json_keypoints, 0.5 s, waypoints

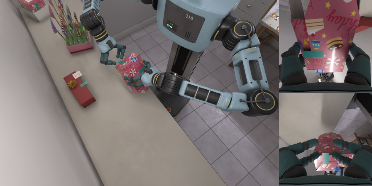R 413 -141 1060, -1 54 -84, -100 3 3, 29, tips 19 -22 109, 19 23 109, -19 23 110, -19 -22 109. L 395 -32 1053, 0 -87 -50, 100 0 0, 112, tips 20 61 130, 19 -67 130, -19 -66 131, -19 61 131. Base. Camera 683 261 1680, -31 -30 -90, -67 75 -2
{"right": {"points": [414.3, -205.1, 1160.8, 437.6, -141.3, 1058.9, 389.0, -139.9, 1060.3], "thumb": [18.6, -22.2, 109.2], "index": [18.6, 22.6, 108.9], "middle": [-18.6, 22.6, 109.5], "ring": [-18.6, -22.2, 109.4]}, "left": {"points": [395.2, 72.1, 1113.2, 460.5, -31.9, 1053.0, 329.0, -31.6, 1053.4], "thumb": [19.6, 61.0, 130.4], "index": [18.6, -66.8, 130.3], "middle": [-18.6, -65.9, 130.7], "ring": [-18.6, 61.4, 130.5]}, "base": [0.0, 0.0, 0.000]}

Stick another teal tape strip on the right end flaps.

{"right": {"points": [414.0, -196.4, 1155.7, 435.0, -132.6, 1054.0, 391.2, -131.3, 1055.1], "thumb": [18.5, -20.0, 108.1], "index": [18.6, 19.4, 107.8], "middle": [-18.6, 18.8, 108.3], "ring": [-18.6, -18.5, 108.2]}, "left": {"points": [395.1, 72.4, 1113.5, 452.9, -31.7, 1053.5, 336.6, -31.4, 1053.8], "thumb": [19.5, 36.9, 134.3], "index": [17.6, -31.8, 136.2], "middle": [-19.6, -28.9, 135.8], "ring": [-19.6, 29.1, 133.7]}}
